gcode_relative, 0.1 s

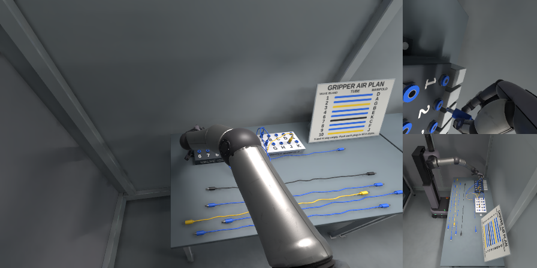R 684 -89 91, 28 -72 -63, 93 38 -2, 4, tips 14 26 104, 13 49 105, 6 37 55, -8 36 49. Base. Camera 132 -9 677, 69 -7 -72, -11 -99 0

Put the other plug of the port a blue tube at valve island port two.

G91 G1 X-0.1 Y0.0 Z-2.2 A0.0 B0.0 C0.0 S0.0
